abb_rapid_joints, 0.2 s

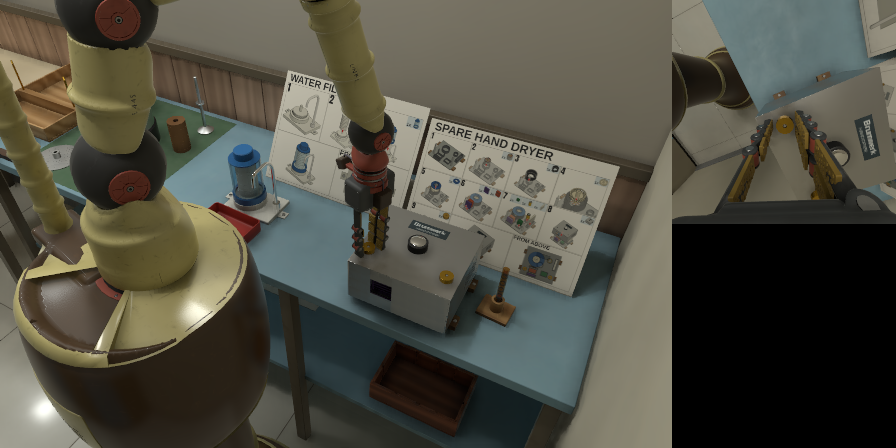R joints 19 12 46 105 1 17 78, 434 -139 150, 0 0 -100, 99 -14 0, 36. Torso joints 426. Base. Camera -236 -665 969, 55 50 -67, 66 -75 -2
MoveAbsJ [19.3,11.8,45.9,104.7,0.8,17.3,78.0], vmax, fine, tool0;
g_MoveTo 36.2;
Set_torso [425.9];
Set_base [0.0,0.0,0.0];

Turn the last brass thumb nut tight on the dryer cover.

MoveAbsJ [19.3,11.7,46.0,104.5,0.8,17.6,50.4], vmax, fine, tool0;
g_MoveTo 17.2;
Set_base [0.0,0.2,0.0];
